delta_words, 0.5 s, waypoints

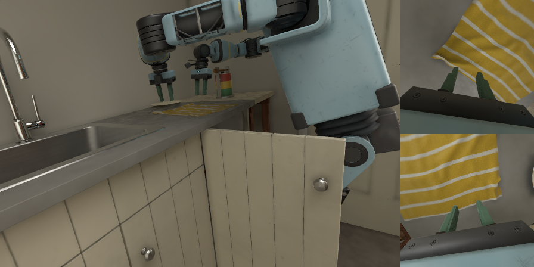R -6 86 1129, -14 98 -11, -74 -3 67, 42. L -166 82 977, 3 99 15, 94 2 -33, 42. Base. Camera 1064, -3 26 96, 99 12 0

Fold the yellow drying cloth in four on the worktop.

R right 49 up 4 near 33 tipnear 1 cw 2 tipright 2 open 6 L right 53 up 3 near 31 tipaway 2 cw 25 tipright 3 open 4 B500500500
